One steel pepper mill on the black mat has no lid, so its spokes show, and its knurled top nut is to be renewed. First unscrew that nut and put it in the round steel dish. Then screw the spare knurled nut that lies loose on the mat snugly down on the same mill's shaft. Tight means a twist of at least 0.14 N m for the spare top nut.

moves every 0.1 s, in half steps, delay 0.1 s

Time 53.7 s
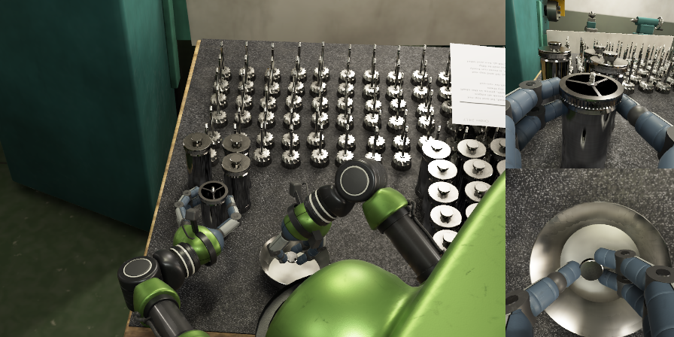C543 R510780492479596519592513536013t500484645i512513646m488515647e590753423 L473765515519501598598500481045t500531645i512468646m488470646e485734392

hold
hold
hold
R500498498500504500500t500506498i500496499m500493498 L502498498t500480495i500517496m500517495
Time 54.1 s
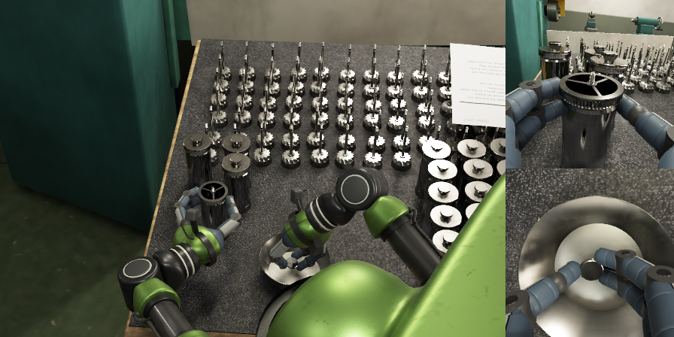C543 R510782492478596519592514536013t500484645i512513646m488515647e591753422 L473765515519501598598500481045t500531645i512468646m488470646e485734392

R500498500498506500500t500502499i500499499m500498499 L502494498t500493499i500506499m500506499
Rt500499500i500501500m500501500 Lt500501500i500499500m500499500
R502494500t500498500i500502500m500502500 L502494500t500502500i500498500m500498500
R502480498t500497500i500503500m500503500 Lt500503500i500497500m500497500
